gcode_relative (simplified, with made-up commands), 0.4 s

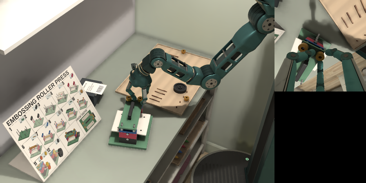R 561 97 137, -1 0 -100, -100 7 1, 33, tips 0 -25 152, 22 13 152, -22 12 152. Base. Camera 451 1415 1303, 7 -76 -65, -99 -10 1

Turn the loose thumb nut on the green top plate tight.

G91 G1 X-9.3 Y-2.3 Z5.6 A0.0 B-0.5 C0.0 S34.7
M100 (thumb) 0.0 -1.2 0.0
M100 (middle) -1.0 -0.3 0.1
